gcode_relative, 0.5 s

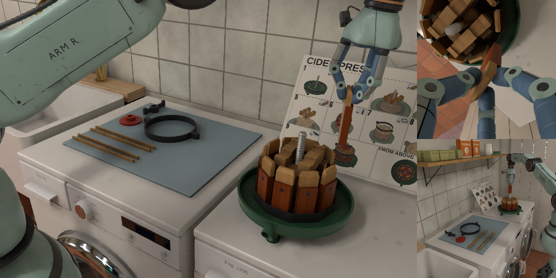R 505 -380 298, -4 11 -99, 30 -95 -12, 11, tips 0 -14 149, 12 7 147, -12 7 147. Base. Camera -161 -501 523, 74 49 -46, 55 -83 1

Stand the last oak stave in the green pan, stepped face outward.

G91 G1 X1.0 Y-10.0 Z-96.7 A0.1 B-0.4 C0.7 S0.2
